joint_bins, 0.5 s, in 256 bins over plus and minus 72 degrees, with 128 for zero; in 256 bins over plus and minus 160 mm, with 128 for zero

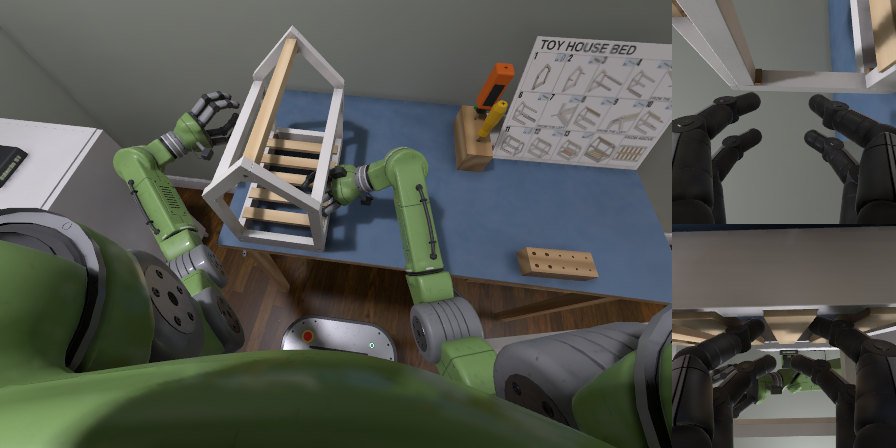R joints -17 -20 62 67 85 -105 -122, 447 123 64, 0 82 -57, -100 1 0, 36, tips 18 -24 147, 18 28 147, -18 13 144, -18 -15 145. L joints 42 5 36 60 118 -99 -49, 615 341 151, 76 -65 0, 0 0 -100, 40, tips 18 28 146, 18 -28 146, -18 -28 147, -18 28 147. Torso joints 577. Base. Camera 94 10 643, 43 6 -90, 13 -99 0

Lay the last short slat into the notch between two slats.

128 128 130 128 129 126 131 97 128 128 128 128 130 128 128 130 129 128 126 129 128 128 128 128 128 128 128 81 128 128 128 128 128 128 128 128 128 128 128 128 128 128 128 128
